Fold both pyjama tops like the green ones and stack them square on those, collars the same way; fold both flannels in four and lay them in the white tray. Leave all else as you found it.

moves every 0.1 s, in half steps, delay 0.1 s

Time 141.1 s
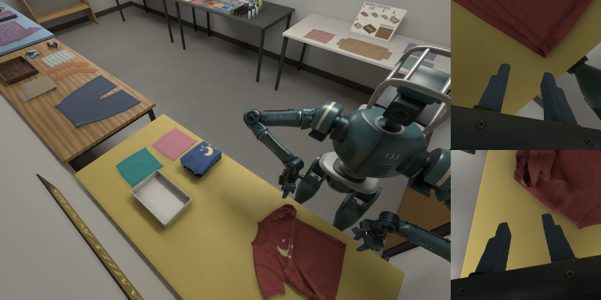C551 R571753379495599487491487401039e530687447 L640754316491599490518511598038e707688281

B503479499
B504474499
B505470499
B506468500
B507466500
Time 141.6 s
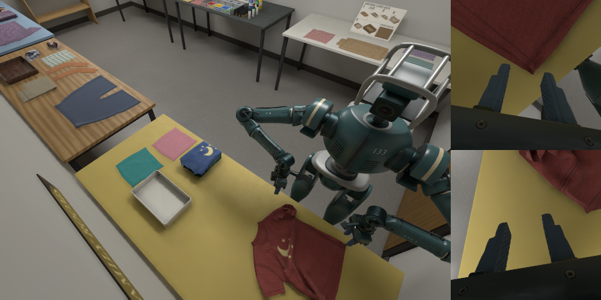C551 R560754385495599487491487401039e519687453 L630754323491599490518511598038e696688287

B507465499
B506465499
B506467499
B505469499
B505473499
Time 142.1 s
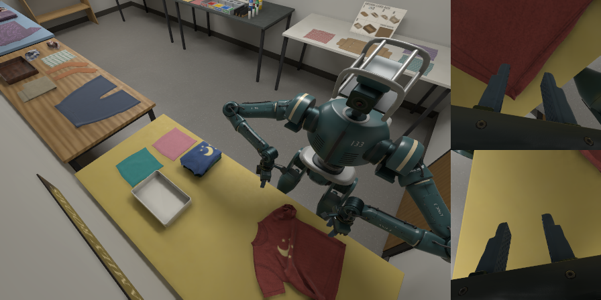C551 R543754395495599487491487401039e503687463 L613754332491599490519511598038e679688296

B504477500
B503482500
B502488500
hold
hold
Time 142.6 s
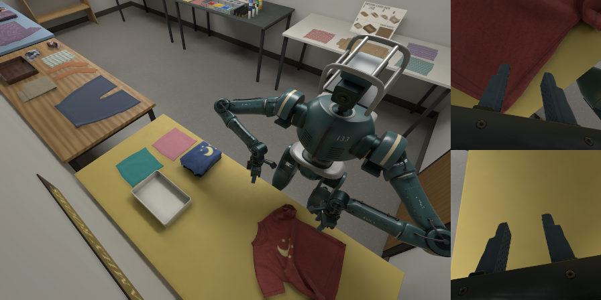C551 R533754401496599487490487401039e493687469 L602754338491599490519511598038e669688302

hold
hold
hold
R505498493500508500500 L491498493500494500500
R514496484500516498500 L484496484502488500500
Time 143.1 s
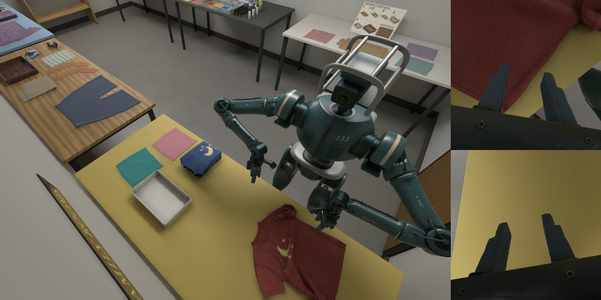C551 R533754401495599487490487401039e493687469 L603754338491599490519511598038e669688302

R519494475502524498500 L472494475504482499500
R524494468501532496503 L464494471504476499503
R526494466501536496500 L461494469504474499500
R526492466501536496500 L461492469502474502500
R526492466501534496500 L460492471502474502500
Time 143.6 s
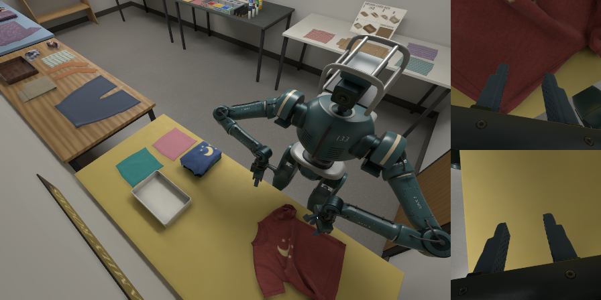C551 R538752394495599490466488407042e492692457 L595752332493599492501508600041e664688301

R524494467502534498500 L460494471504474499500
R522494469502536498500 L460494471504474499500
R522494469499536496500 L460494471504474499500
R522494471499534496500 L460494473504474499500
R522494471501534496500 L458494473504474499500e467494498
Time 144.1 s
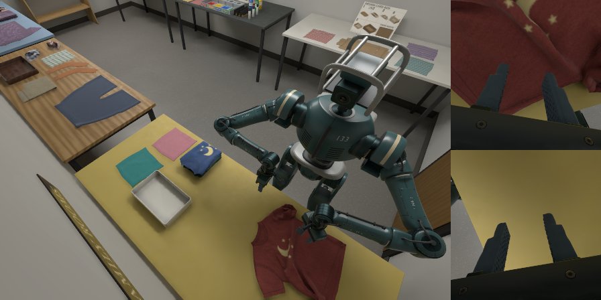C551 R545750385495600493437491423042e494696442 L584750324495600494476505597041e656688300

R520494471501536496500 L458494475502474502500
R518496471501536496500 L458494475502474502500
R516496472502534498500 L458496475504474499500
R516494472502534498500 L456496476504474499500
R516494472500534498500 L457496478502476500500
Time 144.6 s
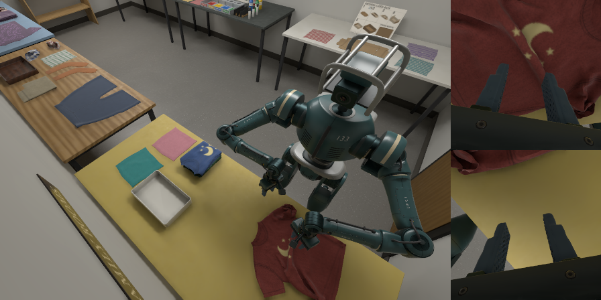C551 R550749378496600496415494447042e497700431 L572749317497600496453502588041e647688301

R516496472500536498500 L457494478500476500500
R517496474500536498500 L457494480500476500500
R515496474500534498500 L457496480502476500500
R515496474500534498500e512504472 L455498480502474500500
R513498474502536498500 L455496480502474500500
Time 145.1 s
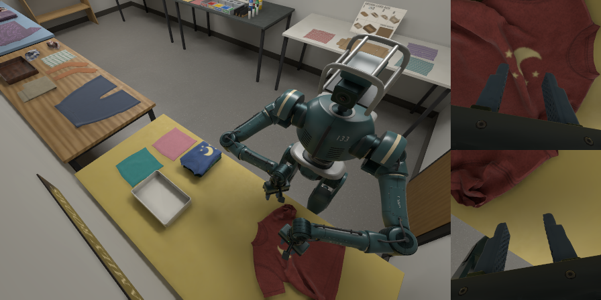C551 R554748370497600497402496478042e502703423 L561748311498600497434501575041e636688303

R513496474502536498500 L455496482502476500500
R513496474500534498500e511496476 L455496482500476500503
R513496476500534498500e511494476 L453498482500476500500
R511496476500534498500e511498478 L451498484502476500500
R511498476500536498500e509492479 L451498484502476500500
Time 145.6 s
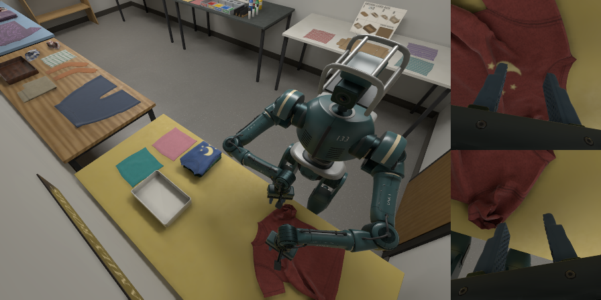C551 R557747363498600499401498512042e505703415 L548747306500600499418500558044e623688307

R509498477500534498500e505482479 L453496484500476500500
R507498481502528498500e504486483 L462498487500480500500
R504498487500520498500 L473500494500486500500
R503498494500510498500 L485500496
R502500498 L496500499500498502500
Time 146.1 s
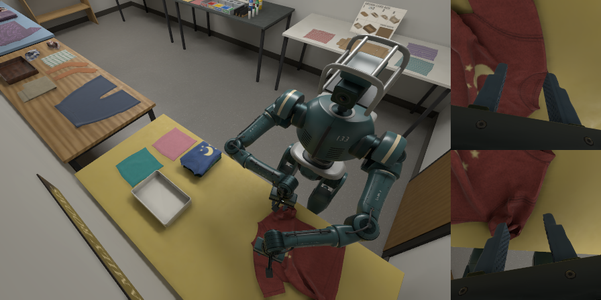C551 R559746358500600500408500539042e507701410 L537746303501600500409500540044e611687314

L500500500
L500500500
hold
R500508500e500508500 L500508500e498502500
R500522500e500524500 L500522500e500518500
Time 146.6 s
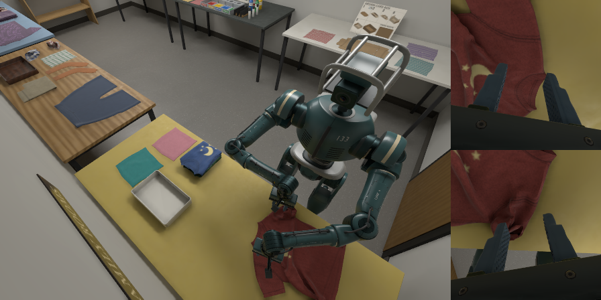C551 R560746357500600500408500540042e507701410 L536746302500600500408500540044e611687314

R500538500e500538500 L500538500e500536500
R500548500e500546500 L500550500e500546500
R500554500e500548502 L500554500e498548502
R498548500e500544502 L500548500e498544502
R498540500e500538500 L500540500e500540500
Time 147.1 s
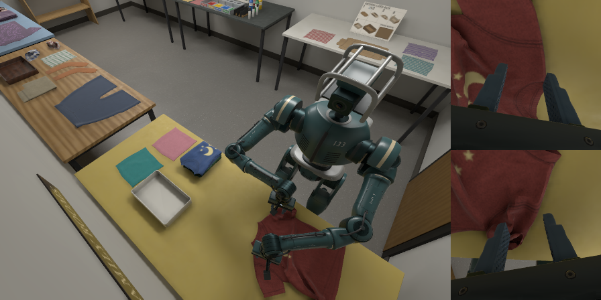C551 R560757357500600500408500540042e507711411 L537757302500600500408500540044e610696314

R500536500e500538498 L500536500e500538500
R500540500e500542498 L500540500e500540500
R500542500e500544500 L500542500e500542500
R500540500e500542500 L500540500e500542500
R500530500e500536498 L500530500e500536500
